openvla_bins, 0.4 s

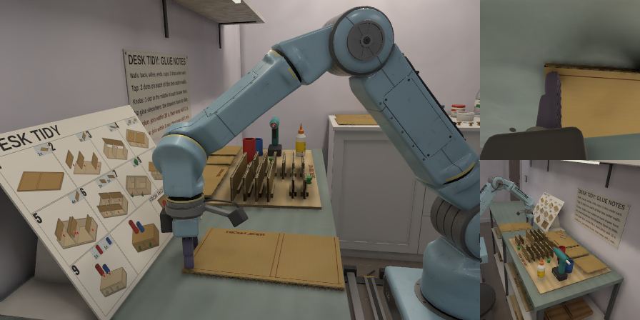R -90 177 602, 3 98 20, -4 -20 98, 72. Base. Camera 1205, -3 -96 -26

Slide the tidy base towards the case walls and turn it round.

128 127 130 128 133 130 255 128 128 128
